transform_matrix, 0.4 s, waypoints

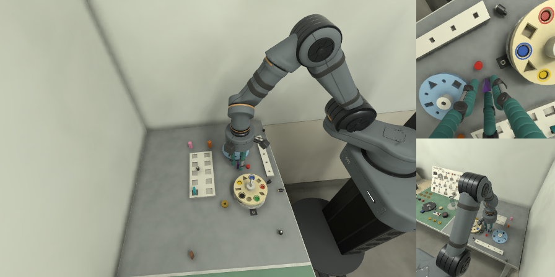R 509 -118 32, 0 0 -100, -29 96 0, 28. Base. Camera 597 338 711, 3 -67 -74, -100 5 -9
matrix: -0.957 -0.289 -0.002 0.509 -0.289 0.957 -0.005 -0.118 0.003 -0.004 -1.000 0.032; gripper: 0.028
base: 0.000 0.000 0.000

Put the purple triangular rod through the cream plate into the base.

matrix: -0.957 -0.291 0.001 0.509 -0.291 0.957 -0.005 -0.118 0.000 -0.005 -1.000 0.031; gripper: 0.007
